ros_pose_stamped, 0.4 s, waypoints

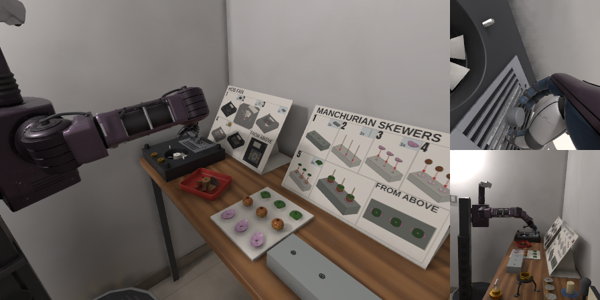R 628 -13 70, 48 -17 -86, 34 94 0, 40, tips 13 13 104, 20 65 105, 6 66 106, -9 34 56, -18 33 50. Base. Camera -71 -706 491, 71 55 -44, 59 -81 -5
pose: {position: {x: 0.6284, y: -0.0128, z: 0.0701}, orientation: {x: 0.164, y: 0.951, z: -0.044, w: 0.258}}
gripper: {position: 0.0398}
thumb: {thumb_x: 0.0127, thumb_y: 0.0134, thumb_z: 0.1043}
index: {index_x: 0.0197, index_y: 0.0654, index_z: 0.1051}
middle: {middle_x: 0.0056, middle_y: 0.0662, middle_z: 0.1055}
ring: {ring_x: -0.0086, ring_y: 0.0339, ring_z: 0.0556}
little: {little_x: -0.0176, little_y: 0.0332, little_z: 0.0502}
base: {forward: 0.0000, left: 0.0000, turn_left: 0.000}

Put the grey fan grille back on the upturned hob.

pose: {position: {x: 0.6284, y: -0.0128, z: 0.0661}, orientation: {x: 0.165, y: 0.952, z: -0.042, w: 0.254}}
gripper: {position: 0.0251}
thumb: {thumb_x: 0.0127, thumb_y: 0.0254, thumb_z: 0.1043}
index: {index_x: 0.0197, index_y: 0.0534, index_z: 0.1051}
middle: {middle_x: 0.0056, middle_y: 0.0542, middle_z: 0.1055}
ring: {ring_x: -0.0087, ring_y: 0.0341, ring_z: 0.0560}
little: {little_x: -0.0181, little_y: 0.0325, little_z: 0.0497}
